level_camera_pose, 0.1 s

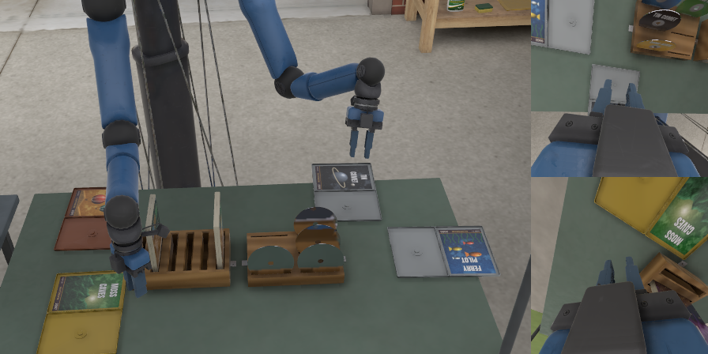R -334 1190 1069, 2 99 -10, -68 9 73, 24. L 235 1095 1463, -12 90 -42, -99 -11 4, 29. Base. Camera 1303, -1 63 78, 100 2 0
R416798517502599490432509573024 L559774616488590458401489504029 B500500500

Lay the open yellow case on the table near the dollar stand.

R405801518501600492444507583024
